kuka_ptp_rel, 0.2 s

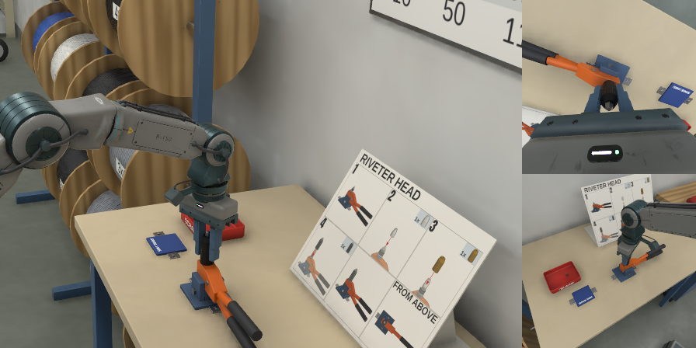R joints 12 47 9 65 -7 68 -12, 697 -83 952, 0 0 -100, -15 99 0, 27. Torso joints 487. Camera -161 -1103 1703, 64 66 -40, 73 -68 6

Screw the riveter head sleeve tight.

PTP_REL {A1 -3.05, A2 -0.22, A3 -5.73, A4 0.04, A5 4.44, A6 -0.17, A7 23.42}
GRIP(0.0)
